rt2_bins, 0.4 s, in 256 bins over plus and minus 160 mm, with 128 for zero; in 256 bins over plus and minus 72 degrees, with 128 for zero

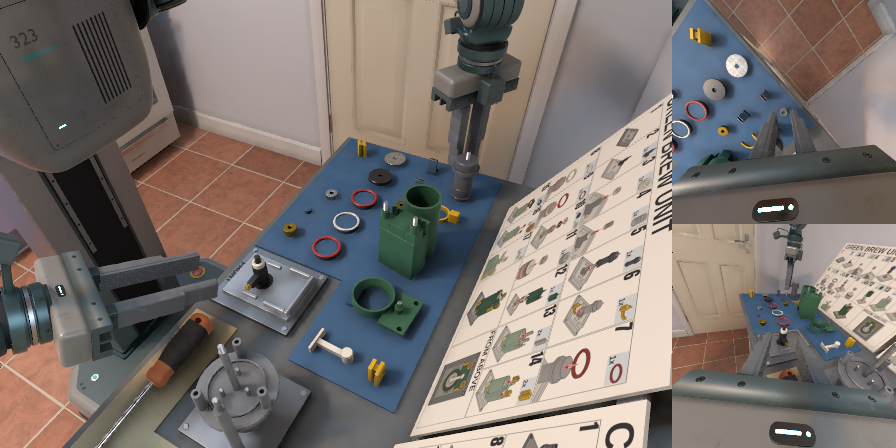R 452 -153 86, 39 85 -35, 91 -42 0, 46. L 654 285 49, 0 0 -100, 55 83 0, 24. Camera 808 -386 538, -38 61 -70, 87 49 -4

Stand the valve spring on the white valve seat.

0 128 128 128 128 128 128 164 128 127 108 128 128 128 207
